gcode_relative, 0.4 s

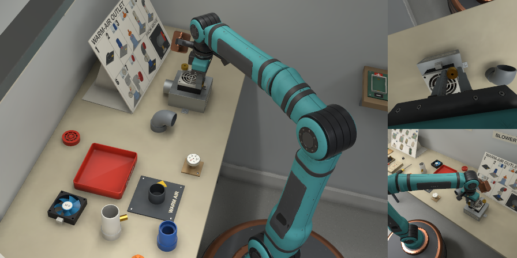R 433 -354 111, 0 0 -100, 1 100 0, 25. Camera 187 1046 1326, 12 -69 -71, -96 -25 8

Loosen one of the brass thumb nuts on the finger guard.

G91 G1 X-0.3 Y0.2 Z0.2 A0.0 B-0.1 C45.9 S0.0
